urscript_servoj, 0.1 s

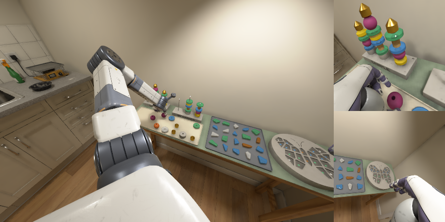R joints 117 15 -78 101 -98 101 -96, 477 30 424, 0 0 -100, 100 0 0, 96, tips 15 -12 123, 21 106 124, 4 106 125, -13 107 122, -28 104 102. L joints -2 108 -46 105 38 -46 151, 367 668 55, 33 2 -94, 7 -100 0, 31, tips 15 -15 124, 15 -78 125, 6 -44 73, -10 -40 65, -22 -39 59. Torso joints 687. Base. Head 63 40. Camera 89 75 609, 35 68 -64, 89 -46 0
servoj([2.0341, 0.2646, -1.3577, 1.7643, -1.7145, 1.7647, -1.6739]) # right
rq_move(0) # right
set_thumb([0.015, -0.012, 0.123]) # right
set_index([0.021, 0.106, 0.124]) # right
set_middle([0.004, 0.106, 0.125]) # right
set_ring([-0.013, 0.107, 0.122]) # right
set_little([-0.028, 0.104, 0.102]) # right
servoj([-0.0412, 1.8813, -0.8007, 1.8410, 0.6638, -0.8052, 2.6381]) # left
rq_move(173) # left
set_thumb([0.015, -0.015, 0.124]) # left
set_index([0.015, -0.078, 0.125]) # left
set_middle([0.006, -0.044, 0.073]) # left
set_ring([-0.010, -0.040, 0.065]) # left
set_little([-0.022, -0.039, 0.059]) # left
set_torso([0.687])
set_base([0.000, 0.000, 0.0000])
set_head([1.0937, 0.6941])

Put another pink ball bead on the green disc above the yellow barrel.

servoj([-0.0494, 1.8149, -0.7960, 1.8075, 0.6172, -0.8231, 2.6425]) # left
rq_move(184) # left
set_thumb([0.015, -0.017, 0.124]) # left
set_index([0.015, -0.077, 0.125]) # left
set_middle([0.007, -0.044, 0.074]) # left
set_ring([-0.010, -0.041, 0.066]) # left
set_little([-0.021, -0.040, 0.059]) # left
set_base([0.000, 0.000, 0.0001])
set_head([1.0924, 0.6933])
